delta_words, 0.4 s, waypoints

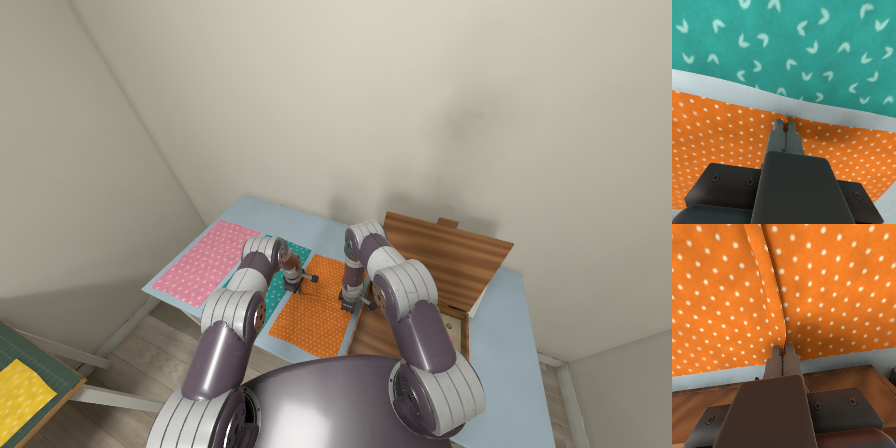R 57 915 387, 0 100 0, 36 1 93, 6. L -168 915 467, 0 100 0, 37 0 93, 5. Base. Camera 928, 0 72 69, 100 0 0

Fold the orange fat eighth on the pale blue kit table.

R right 1 down 5 tipnear 1 close 6 L down 4 B500500500
